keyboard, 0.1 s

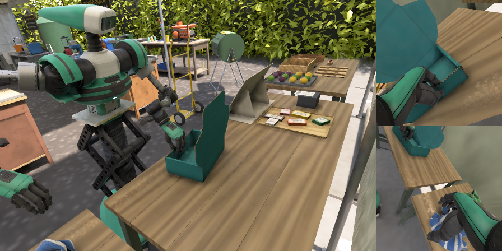R -509 463 466, 0 100 0, 100 0 -5, 78, tips 15 0 124, 21 93 125, 4 93 125, -13 93 122, -27 91 108. L -110 557 830, -1 100 0, -83 -1 56, 0, tips 15 -44 122, 19 -56 125, 4 -55 124, -12 -54 121, -27 -53 108. Base. Camera 618, -4 46 89, 100 9 0

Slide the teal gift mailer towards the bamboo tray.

L> d16 w2 e1
